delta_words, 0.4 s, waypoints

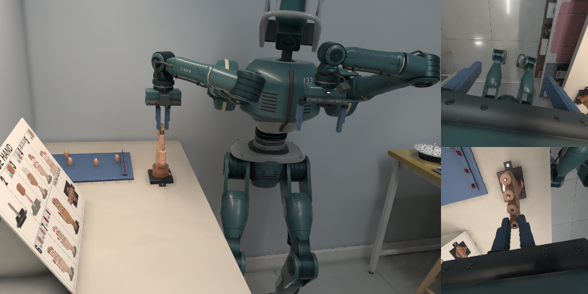R -164 381 1203, 0 100 -1, 96 0 27, 15. L 310 306 1061, 0 100 0, -100 0 -6, 110. Base. Camera 586, 3 34 94, 100 -7 0

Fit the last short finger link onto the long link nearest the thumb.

R right 1 down 15 tipaway 0 close 7 L right 0 B500500500
